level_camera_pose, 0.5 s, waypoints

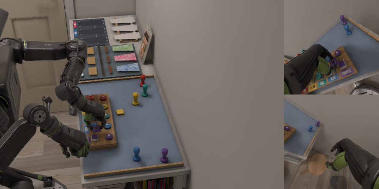R -211 1017 950, 0 100 0, 100 0 4, 27, tips 15 18 124, 15 76 126, 6 43 74, -10 40 66, -22 39 59. L -175 1157 1235, 1 100 0, -98 1 -20, 16, tips 15 -24 124, 16 -66 126, 7 -45 63, -10 -42 56, -22 -42 51. Base. Camera 2046, 1 62 78, 100 -1 0
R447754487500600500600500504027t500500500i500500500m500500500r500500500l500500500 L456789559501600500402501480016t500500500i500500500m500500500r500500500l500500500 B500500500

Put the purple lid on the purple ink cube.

R447754488500600500600500504026i501500500m500500499 L454792553501600500401501483001t502484496i502515496m500501500l501500500
